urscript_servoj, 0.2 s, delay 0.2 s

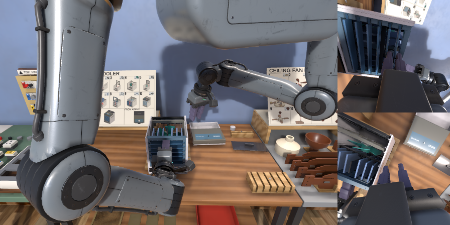R joints -11 10 -23 117 -47 -87 61, 336 -88 225, 25 5 -97, 20 -98 -1, 24. L joints -22 21 -56 78 45 37 112, 268 75 164, 92 -40 1, -1 0 100, 11. Torso joints 681. Base. Camera -309 277 608, 84 -32 -44, -36 -93 -3
servoj([-0.1870, 0.1814, -0.4038, 2.0361, -0.8218, -1.5259, 1.0715]) # right
rq_move(190) # right
servoj([-0.3847, 0.3652, -0.9763, 1.3606, 0.7854, 0.6432, 1.9513]) # left
rq_move(225) # left
set_torso([0.681])
set_base([0.000, 0.000, 0.0000])

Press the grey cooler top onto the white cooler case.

servoj([-0.1803, 0.2302, -0.2127, 1.9423, -0.7718, -1.4159, 1.0797]) # right
servoj([-0.3846, 0.3627, -0.9758, 1.3558, 0.7861, 0.6464, 1.9521]) # left
set_base([0.000, 0.000, -0.0004])
